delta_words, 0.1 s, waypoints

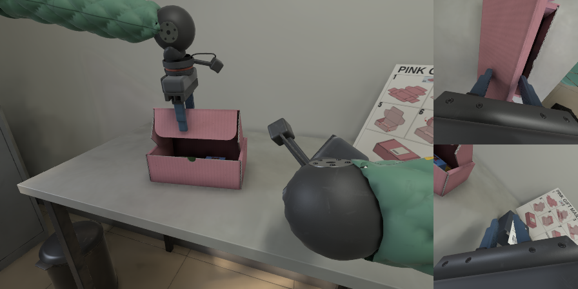R 171 193 357, 33 27 90, 59 -81 3, 30. L -81 165 557, 3 99 16, -20 17 -97, 55. Base. Camera 321, -1 39 92, 100 3 0

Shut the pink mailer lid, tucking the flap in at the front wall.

R right 37 down 8 near 45 tipnear 3 ccw 3 tipright 17 L left 3 down 19 near 12 tipaway 10 tipright 2 close 1 B500500500
